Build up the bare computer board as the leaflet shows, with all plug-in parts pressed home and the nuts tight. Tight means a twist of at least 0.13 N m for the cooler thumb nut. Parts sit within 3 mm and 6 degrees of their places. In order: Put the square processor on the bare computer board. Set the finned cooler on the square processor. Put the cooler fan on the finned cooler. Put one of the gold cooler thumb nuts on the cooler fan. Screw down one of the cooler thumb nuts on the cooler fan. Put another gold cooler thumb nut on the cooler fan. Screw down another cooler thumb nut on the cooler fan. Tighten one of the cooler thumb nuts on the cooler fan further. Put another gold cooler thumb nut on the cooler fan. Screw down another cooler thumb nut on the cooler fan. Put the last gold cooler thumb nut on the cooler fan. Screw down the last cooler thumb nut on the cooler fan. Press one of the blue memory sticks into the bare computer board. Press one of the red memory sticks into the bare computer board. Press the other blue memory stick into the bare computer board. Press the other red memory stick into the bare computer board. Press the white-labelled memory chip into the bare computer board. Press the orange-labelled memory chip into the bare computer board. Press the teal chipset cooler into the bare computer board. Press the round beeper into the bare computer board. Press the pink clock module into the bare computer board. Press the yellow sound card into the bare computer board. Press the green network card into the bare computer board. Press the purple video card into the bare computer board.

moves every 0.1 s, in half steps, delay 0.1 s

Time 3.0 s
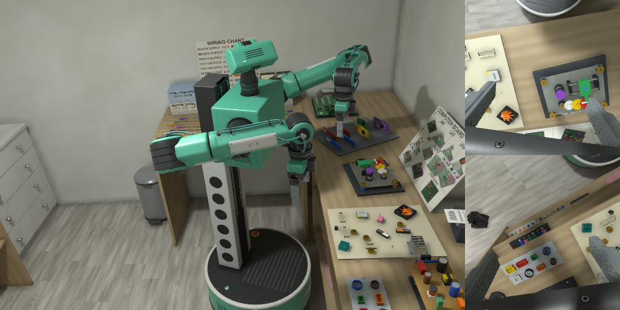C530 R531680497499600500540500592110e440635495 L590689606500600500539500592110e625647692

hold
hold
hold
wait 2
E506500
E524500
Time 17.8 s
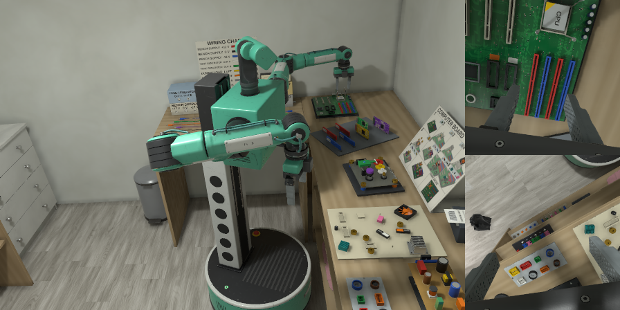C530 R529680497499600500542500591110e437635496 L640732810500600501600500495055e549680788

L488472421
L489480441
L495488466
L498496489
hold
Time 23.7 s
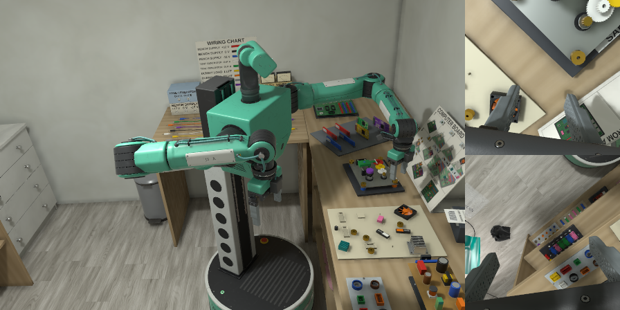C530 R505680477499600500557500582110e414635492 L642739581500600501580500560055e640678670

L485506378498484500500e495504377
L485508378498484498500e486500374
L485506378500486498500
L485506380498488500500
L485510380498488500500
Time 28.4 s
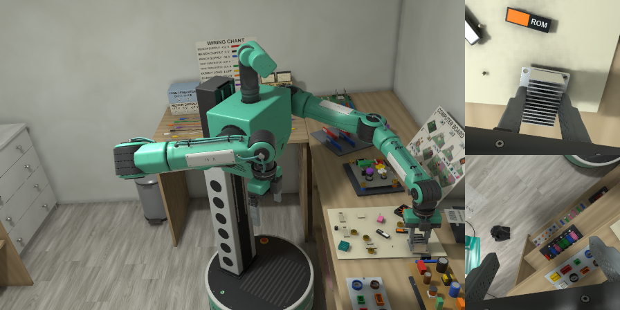C530 R505680477499600500557500582110e414635492 L636754513501600500599499486037e617688604

L499460504
L499480504
hold
hold
hold
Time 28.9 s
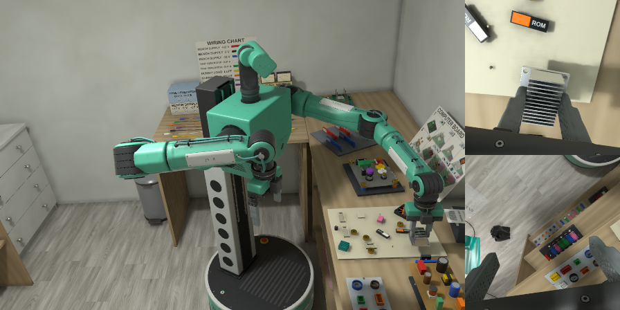C530 R505680477499600500557500582110e414635492 L636749513500600500599500486037e618685604

B498503500
B491514500
B483528500
L500492512 B476538500
B473543500
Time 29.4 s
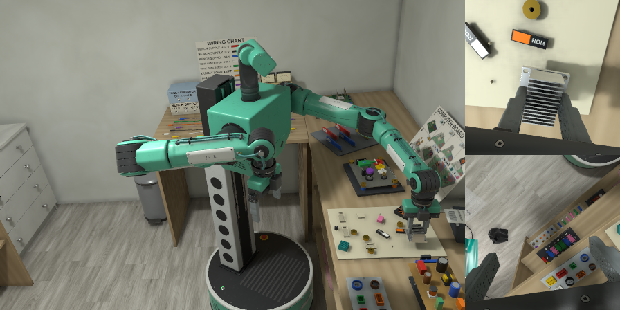C530 R505681485499600501557500582110e414635499 L636750521501600501599499486037e618685611

B474542500
B479535500
B486522500
hold
hold
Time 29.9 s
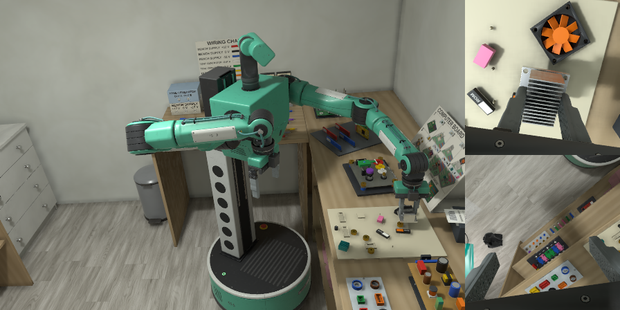C530 R507680508499600500557501582110e415635522 L637749544500600500599500486037e619686634

hold
hold
hold
hold
hold
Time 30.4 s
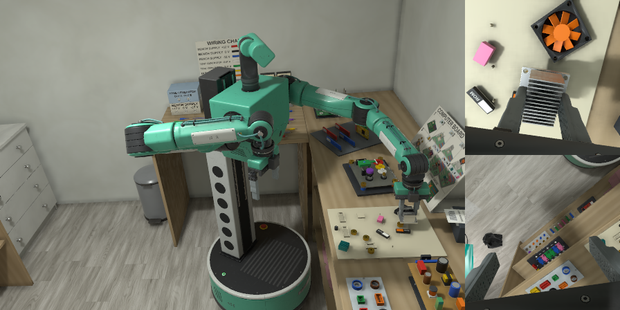C530 R506680507499600500557500582110e415635522 L637749543501600500599499486037e619685634

L498498500
hold
hold
L498476510
L499454518
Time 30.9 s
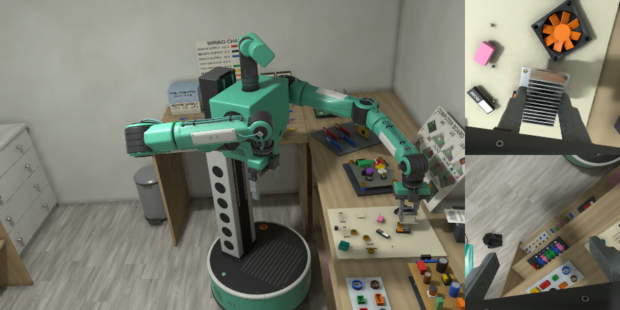C530 R506680506499600500557500582110e415635522 L637748543501600500599499486037e619685635

L501440541
L502438567
L503446600e560472598
L502460624e563476617
L502478636502498502500e553486625
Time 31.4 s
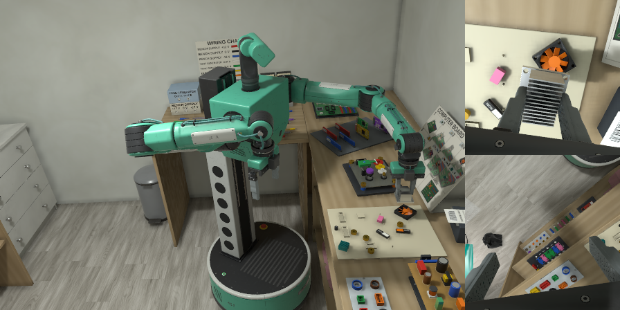C530 R506680506499600500557500582110e415635522 L638735559501600499599499486037e630678650

L502490638e543498625
L502496638e534502632
L502498640e523502634
L500498640e513500632
L500498640502498502500e503498631
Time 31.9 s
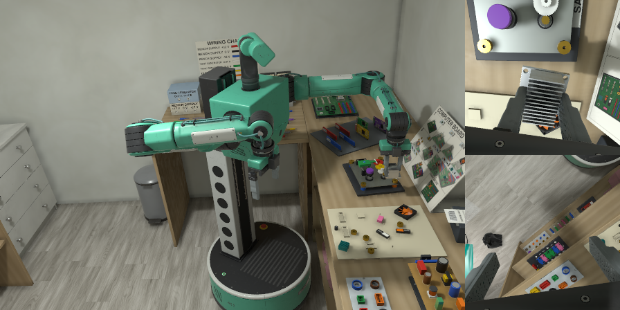C530 R506680507499600500557500582110e415635522 L638733596501600500599499487037e641676686

L502498638e495498635
L502498638e484502635
L502498638500498500500e474504636
L502500640e464504634
L502498640e451500629
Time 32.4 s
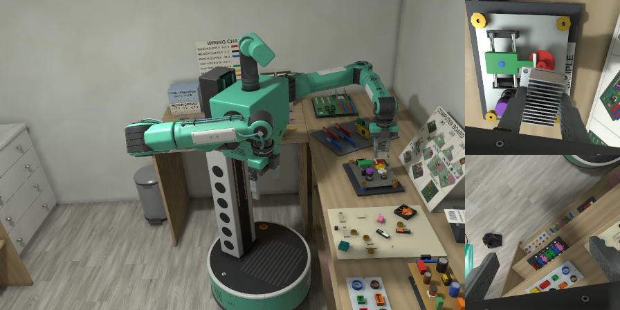C530 R506680507499600500557500582110e415635522 L639733636501600499599499489037e636676730

L502498638e443500626
L502498638502498502500e432502622
L504498639e422500620
L502498638
L500498636
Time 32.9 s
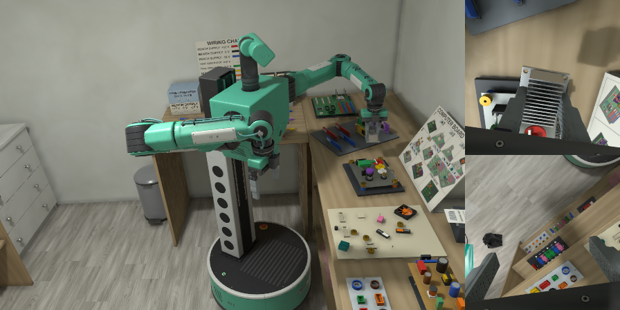C530 R506680507499600500557500582110e415635522 L640733669500600500599500490037e621677757

L500498636500498500500
L502496636
L503498635
L503498635502498500500
L503498635e400504551
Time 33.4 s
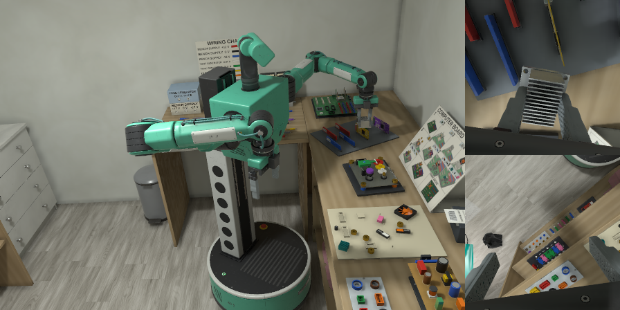C530 R506680507499600500557500582110e415635522 L641733710500600500600500491037e587677786

Re502502498 L501496634e399508543
L501496634e407506534
L503496635500498498500e414502526
L502498636e424500519
L503498635e435504513
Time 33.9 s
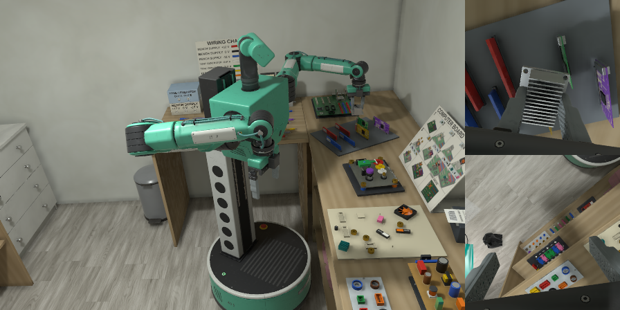C530 R506680507499600500557500582110e415635522 L642733747500600499600500492037e562678795

L503498635502498500500e445500511
L503498635e456498507
L500496636e465504504
L503494635
L503496635
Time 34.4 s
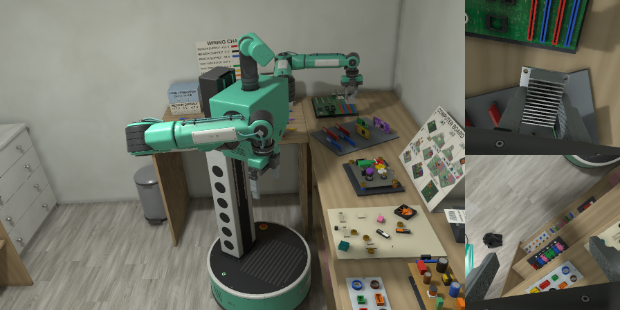C530 R507680507499600500557500582110e416635521 L643733783500600499600500493037e551679796

L503498635502498498500
L503496635e510502500
L505496635e520502500
Re502502500 L504498629e531502497
L503502620502498500500
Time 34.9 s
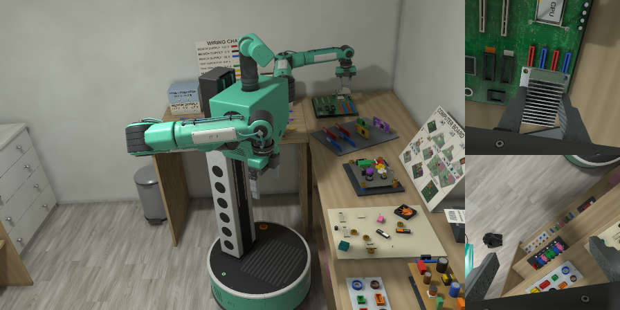C530 R507680507499600500557500582110e416635522 L643733816500600499600500494037e552679796

L505504600
L505506578
L503510551
L503512529
L502506511
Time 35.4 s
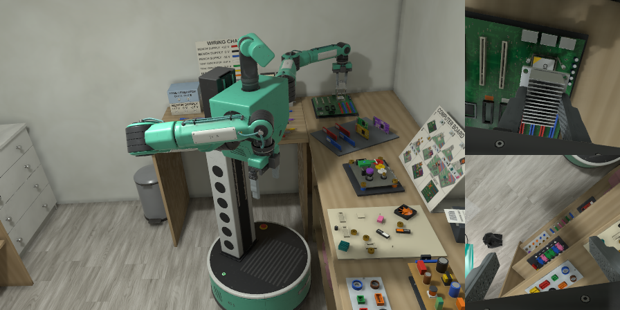C530 R507680507499600500557500582110e416635522 L644737839500600499600500495037e562679795

hold
hold
hold
L498496500
hold
L498498502
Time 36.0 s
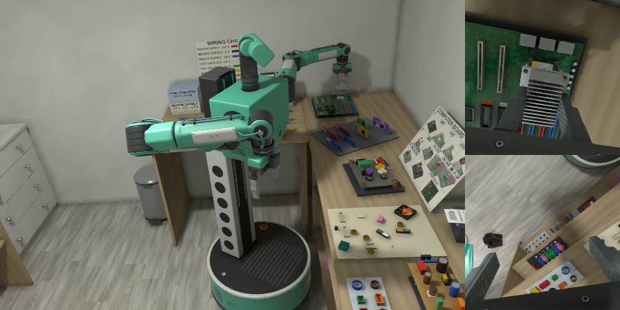C530 R507680507499600500557500582110e416635522 L644737839500600500600500494037e563679795

L496502501
L496504501498500498500
L496504501
L496508501
L496512499
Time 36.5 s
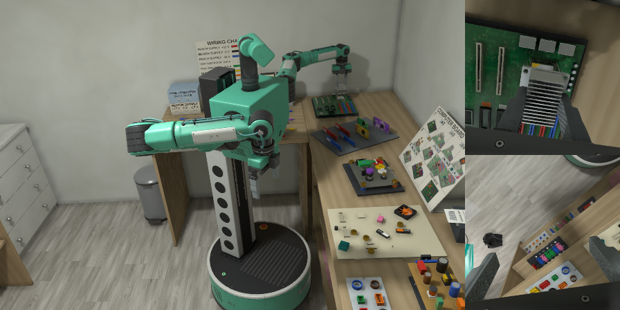C530 R507680507499600500557500582110e416635522 L644739840501600499600499495037e563680795

L498514500
L498518500
L498520500
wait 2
L498510500
L500502500
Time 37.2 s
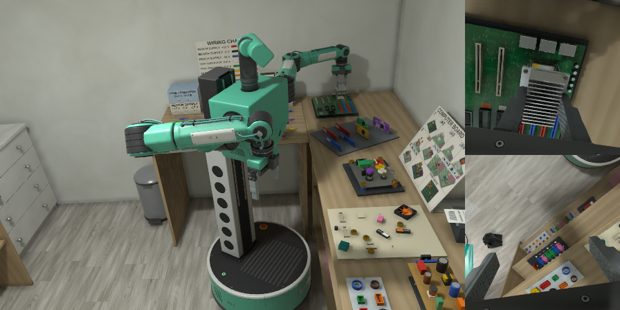C530 R506680507499600500557500582110e416635522 L643739840501600499600499494037e563680795

L500500498
hold
hold
hold
L498504500
L498508500
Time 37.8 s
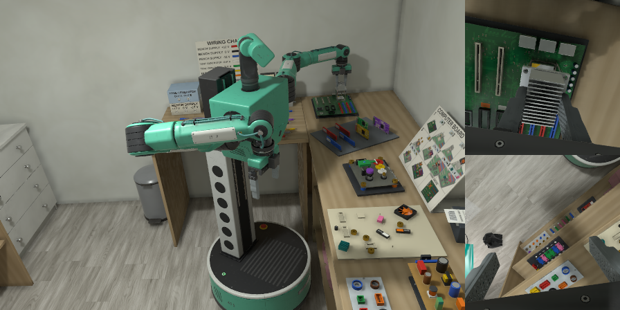C530 R506680507499600500557500582110e416635522 L644739840501600499600499495037e562680795

L498510502
hold
hold
hold
L498498502
hold
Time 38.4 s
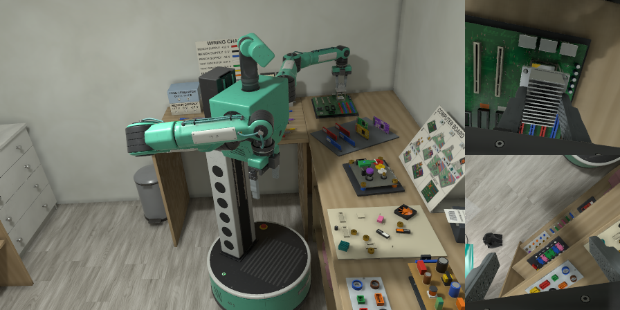C530 R507680507499600500557500582110e416635522 L644741839500600498600500495037e563680794

L496498501
L496498501
hold
L496498499
L498502502
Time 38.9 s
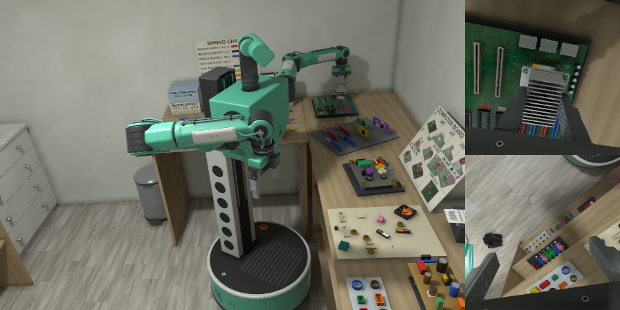C530 R507680507499600500557500582110e416635522 L643741839501600499600499495037e562680795

L500504502
hold
hold
L499504504
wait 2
L501500504
L501498504
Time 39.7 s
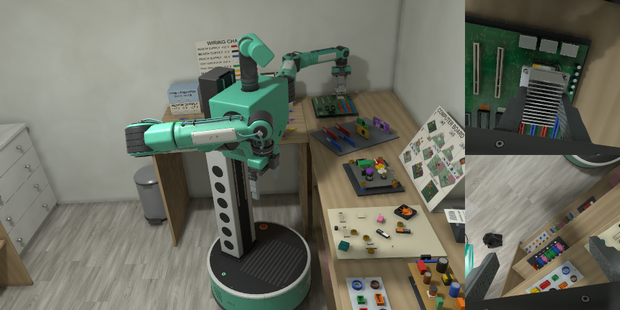C530 R506680507499600500557500582110e416635522 L643742839501600499600499495037e563680795

hold
L499498506
L497498504
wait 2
L498498502
hold
L500498500
L500498502
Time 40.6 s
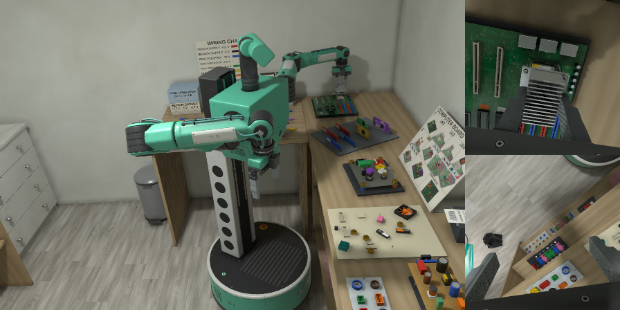C530 R507680507499600500557500582110e416635522 L644742839501600499600499495037e563680795

L502498502
L499498504
hold
L499500504
L497504504
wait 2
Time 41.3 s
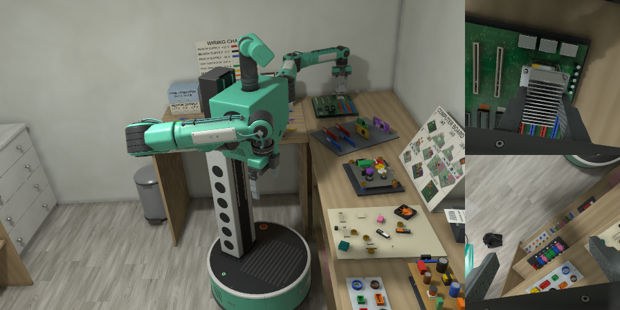C530 R506680507499600500557500582110e416635522 L644742839501600499600499495037e563680795

hold
L499492504
L499482504
L500474502
L498472502
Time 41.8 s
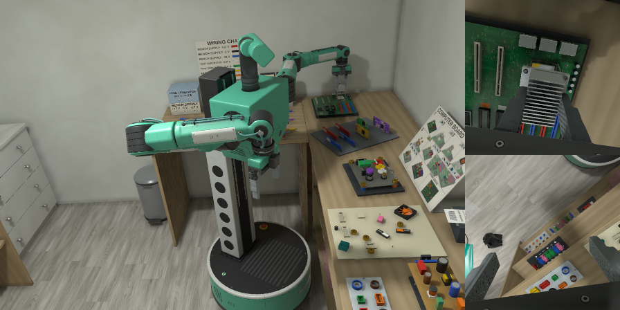C530 R507680507499600500557501582110e416635522 L644739839500600498600500495037e563680794

L498480502
hold
hold
hold
L498496500
hold
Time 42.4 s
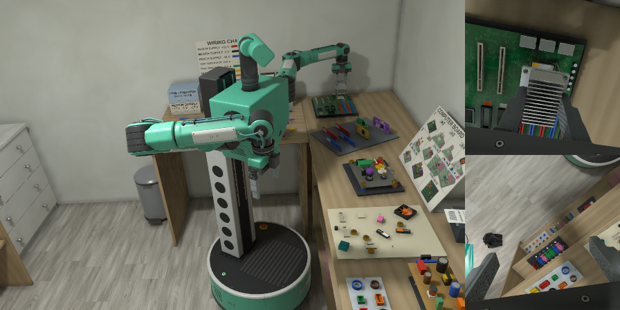C530 R507680507499600500557501582110e416635522 L644737840501600499600499495037e562679795

L496500497
L497504495
L497506495
L498506498
L498510500
L498512500
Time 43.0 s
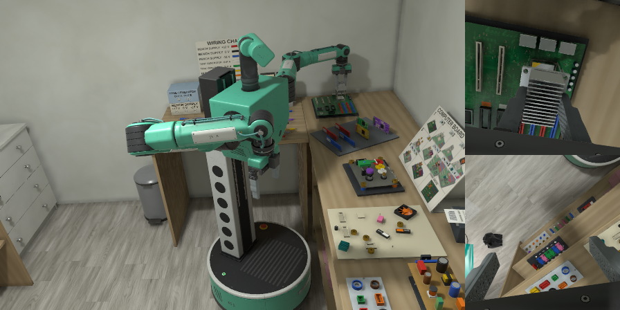C530 R507680507499600500557500582110e416635522 L644739839501600499600499495037e562680795

L498512500
L498508500
hold
L498502500
hold
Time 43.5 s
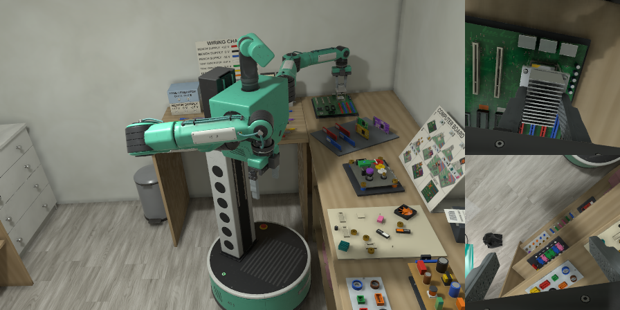C530 R506680507499600500557500582110e416635522 L644742839501600499600499495037e563680795

L498498500
L498498500
L498508500
L498522502
L498536502
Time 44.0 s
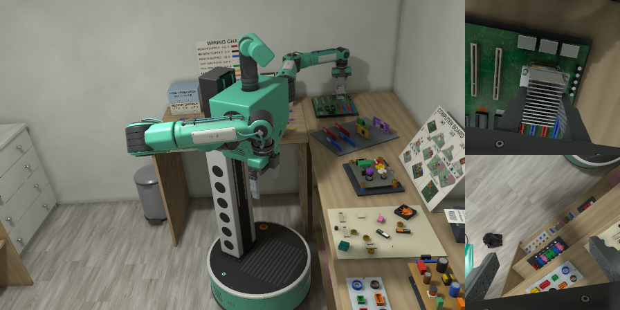C530 R507680507499600500557500582110e416635522 L644745839501600499600499495037e563681794

L498546502
L498540502
L498528502
L498512502
hold
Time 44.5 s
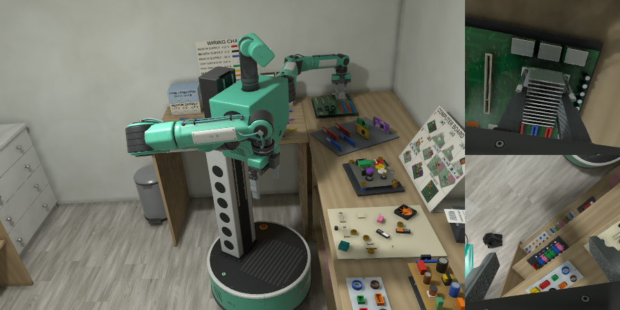C530 R506680507499600500557500582110e416635522 L644754839501600499600499495037e564684794

hold
hold
L498498502500500498540
hold
hold
hold
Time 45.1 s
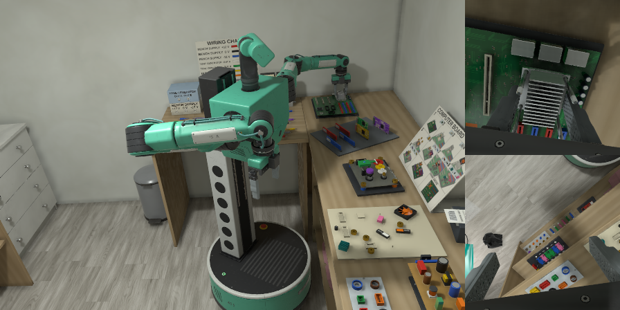C530 R507680507499600500557500582110e416635522 L644755840501600499600499495063e564684794

L498494498
L499478496
L498458489
L497438471500498500500e477488506
L497426449e470486509
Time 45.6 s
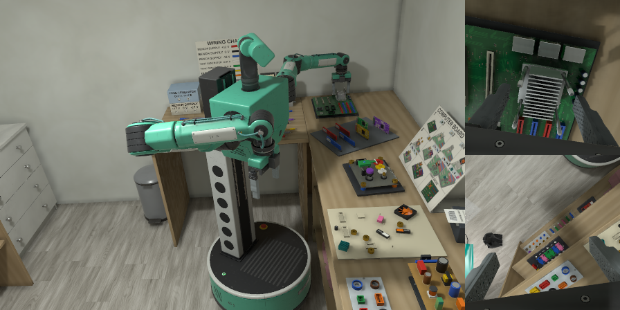C530 R507680507499600500557501582110e416635522 L644749838501600499600499495077e561682795

L498432418500496500500e458488507
L496448394500494500500e458490507
L498470376500494500500
L499486370498494502500
L499496366498494502500
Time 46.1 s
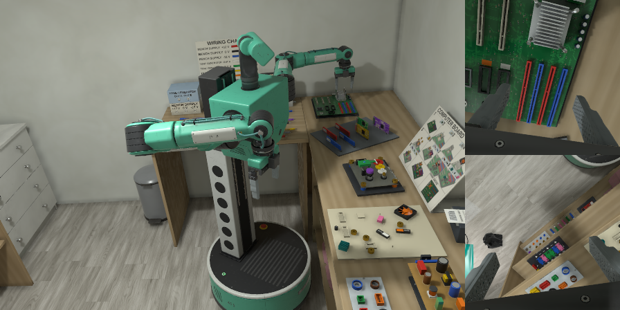C530 R506680507499600500557500582110e416635521 L643735812501600500600499499077e551679796

L497500365498492500500e494500501
L496502363498492500500e500504500
L498502364498492500500e514506498
L500502364498492502500e529502497
L497502365498492502500e535502496
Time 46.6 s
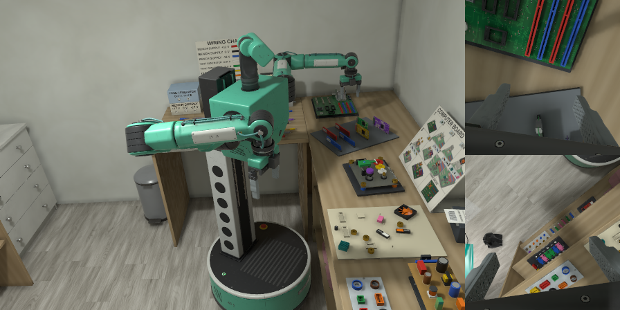C530 R506680507499600500557500582110e416635522 L643735776501600500600499506077e553679796

L497502365498490502500e546500494
L497502365498490500500e557500490
L497502365498490500500e565496487
L497500365498490502500e576496481
L497500367498490502500e586502473
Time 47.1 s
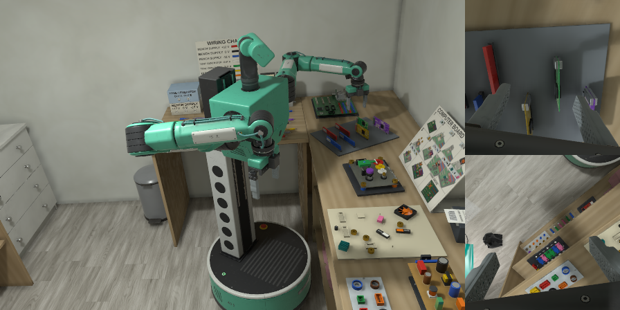C530 R507680507499600500557500582110e416635522 L643736740501600500599499516077e569678793

L497500367498490500500
L497502369500490500500
L497500369500488500500
L497500367498488500500
L497500369498488500500
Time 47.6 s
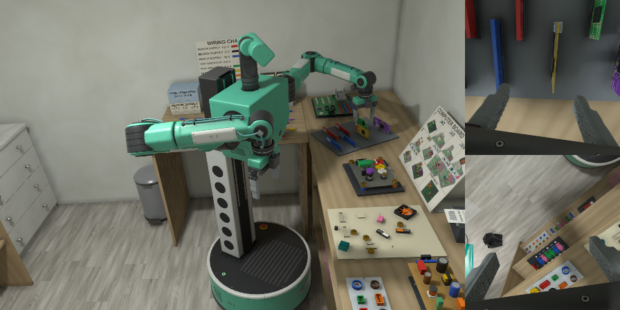C530 R507680507499600500557500582110e415635522 L643736704501600500597499526077e596678781

L497502369500488500500
L499500370500490500500
L499500370498490500500e597496401
L497500369498488500500e590492394
L497500369498490500500e583496385
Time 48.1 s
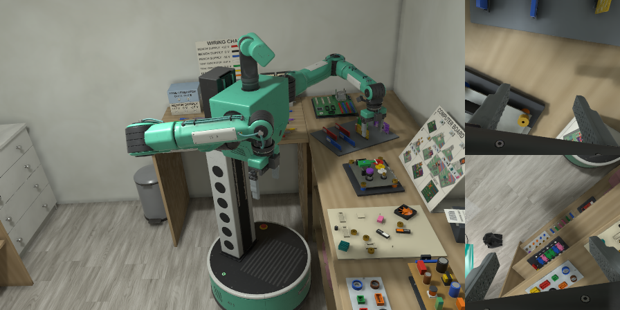C530 R507680507499600500557500582110e415635521 L643737672501600500594499535077e618677761

L499500370500490500500e570498380
L499500370500490500500e563498375
L499500370498490500500e553502373
L497500369498492500500e540504375
L496500371498492500500e531500369
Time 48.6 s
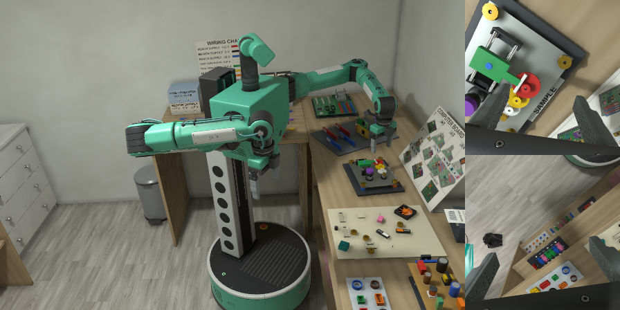C530 R507680507499600500557500582110e415635522 L642737632500600500590500545077e638677721

L498500372498492500500e523502370
L501500370498492500500e513504368
L499502370498492500500e503504367
L499502370498494498500
L500504372498494498500
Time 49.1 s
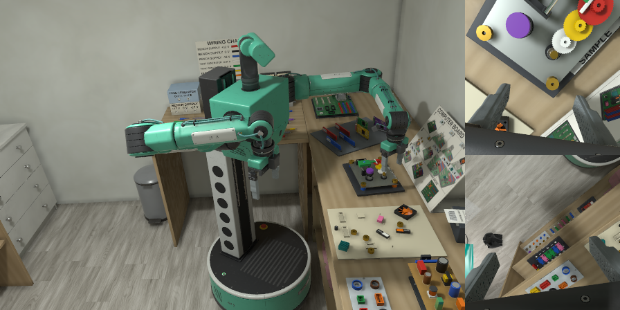C530 R506680507499600500557500582110e415635522 L642738596500600500586500551077e641677685

L500510374498494500500
L500522382498494500500
L502532395498494498500e461518386
L501544423e465522413
L502546452e472528438
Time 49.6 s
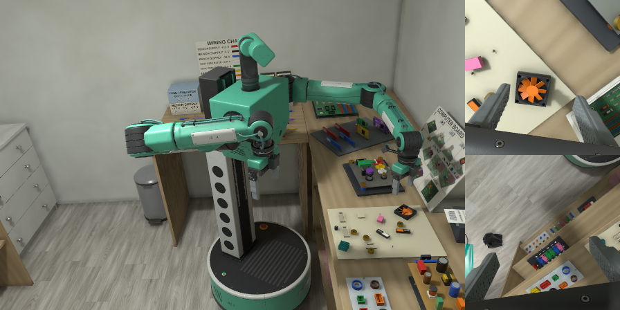C530 R506680506499600500557500582110e415635522 L641744564500600500583500556077e632682655

L504542478498500500500e483526469
L503532494
L502516502
hold
L500498502
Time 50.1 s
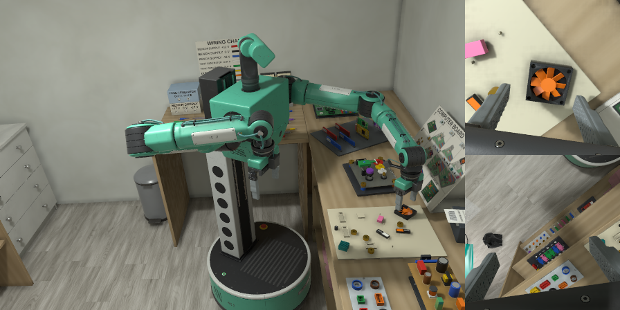C530 R506680507499600500557500582110e415635522 L642752559500600500583500556077e630686651

hold
L501502504500498500500
L505526509
L508550514498496500500
L506548511
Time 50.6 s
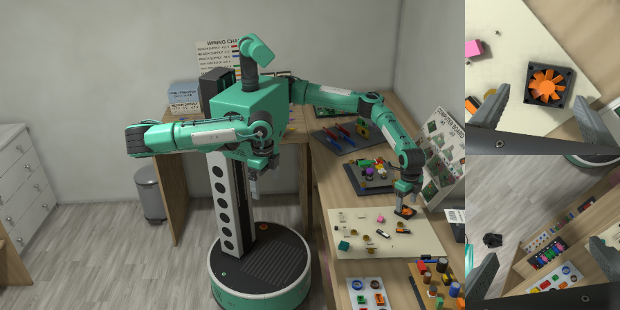C530 R506680507499600500557500582110e415636522 L642756559500600500582500557077e630687651

L503528505
L500512502
hold
hold
hold
L499496504500500500478
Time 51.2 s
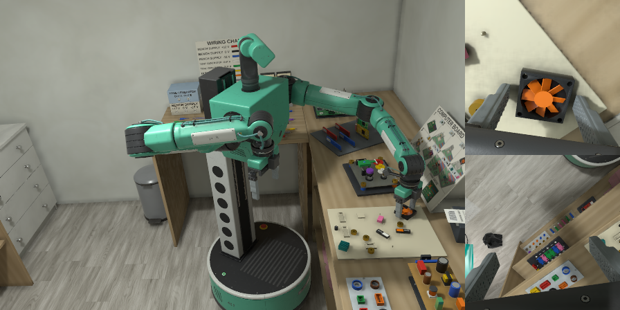C530 R506680507499600500557500582110e415636522 L643762560500600499582500558077e630691652

hold
hold
hold
L500494502
L500478502500500500494
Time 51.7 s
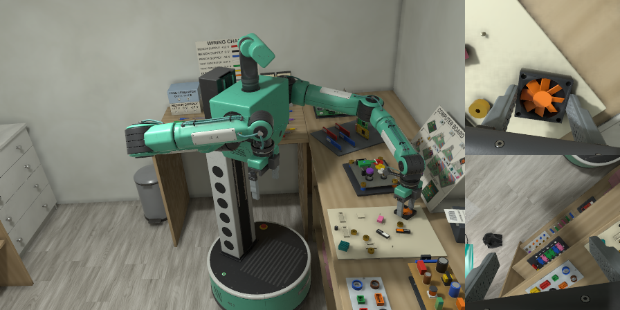C530 R506680507499600500557500582110e415636522 L643762560500600500582500558059e630691652

L499456504
L500430514500498500500e510460512
L499414526e516448523
L499410553500496500500
L500418583500494500500
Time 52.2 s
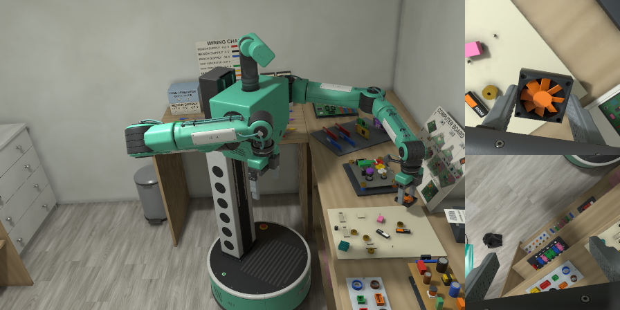C530 R506680506499600500557500582110e415635522 L643744566501600499581500559059e634681659

L501436608500494500500
L501460624502492502500
L499480632502490502500e523490624
L499492634502490502500e514490628
L498498636502490502500
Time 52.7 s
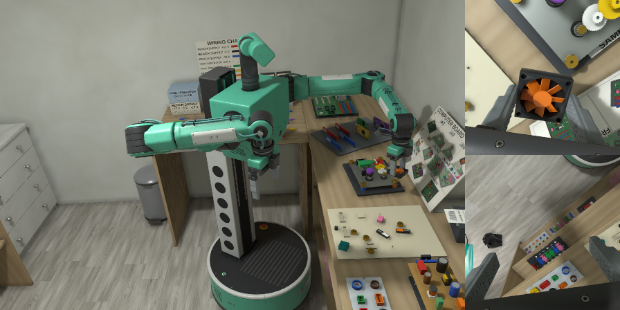C530 R506680507499600500557500582110e415635522 L643734598501600499576500565059e641675691

L498502636502490502500
L498500636500490500500
L498500638500488500500
L498500638502488500500e469500629
Re502492498 L500502636502488502500e460496625
